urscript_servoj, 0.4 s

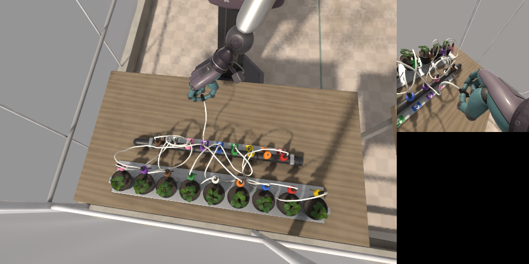R joints -38 43 -41 118 125 -13 -41, 522 -68 198, 23 3 -97, 33 -94 5, 0, tips 17 36 105, 19 58 108, 6 46 62, -10 44 55, -22 42 50. Torso joints 800. Base. Camera 865 16 909, -30 -11 -95, -15 99 -7
servoj([-0.6694, 0.7585, -0.7099, 2.0509, 2.1733, -0.2336, -0.7180])
rq_move(254)
set_thumb([0.017, 0.036, 0.105])
set_index([0.019, 0.058, 0.108])
set_middle([0.006, 0.046, 0.062])
set_ring([-0.010, 0.044, 0.055])
set_little([-0.022, 0.042, 0.050])
set_torso([0.800])
set_base([0.000, 0.000, 0.0000])

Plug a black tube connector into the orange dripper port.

servoj([-1.1063, 0.9010, -0.9908, 2.0520, 2.2266, -0.1228, -0.2596])
rq_move(255)
set_thumb([0.022, 0.057, 0.092])
set_index([0.024, 0.037, 0.091])
set_middle([0.006, 0.045, 0.062])
set_ring([-0.010, 0.043, 0.056])
set_little([-0.022, 0.042, 0.051])
